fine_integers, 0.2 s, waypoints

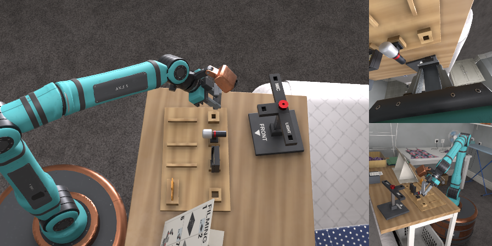R 674 208 136, 63 -7 -77, 12 99 0, 35. Camera 502 -669 1482, 4 51 -86, 99 -11 -2
67419,20837,13578,1456,24499,-495,3491

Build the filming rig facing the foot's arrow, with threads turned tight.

69759,19519,18680,1129,24480,-399,2512
